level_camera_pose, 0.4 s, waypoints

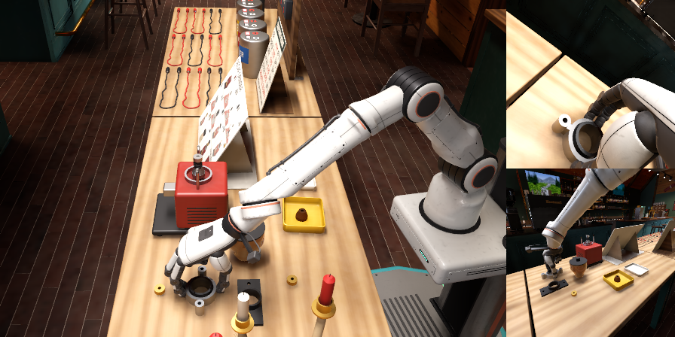R -91 971 810, 0 100 1, -100 0 -3, 68, tips 22 21 177, 34 111 178, 9 111 178, -14 59 86, -31 57 78. Base. Camera 1780, 2 60 80, 100 -4 0
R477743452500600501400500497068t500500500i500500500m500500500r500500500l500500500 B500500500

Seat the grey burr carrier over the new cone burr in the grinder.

R476722460499600500400499496053t501522497i499489499m500490498r500501497l501501498
